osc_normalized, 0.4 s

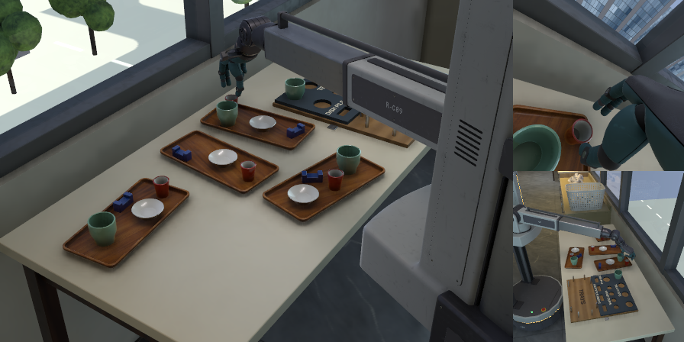R 941 16 900, 1 0 -100, 100 0 1, 53, tips 15 14 122, 24 81 123, 6 82 123, -9 31 78, -18 32 70. Base. Camera -565 811 1755, 72 -42 -56, -51 -86 -2

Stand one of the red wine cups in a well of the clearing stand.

[-0.003, 0.017, -0.067, 0.000, 0.000, 0.000, -0.09, 0.000, 0.008, 0.000, -0.003, -0.012, 0.000, 0.000, -0.010, 0.004, 0.000, 0.000, 0.000, 0.000, 0.000, 0.000, 0.000, 0.000, 0.000]
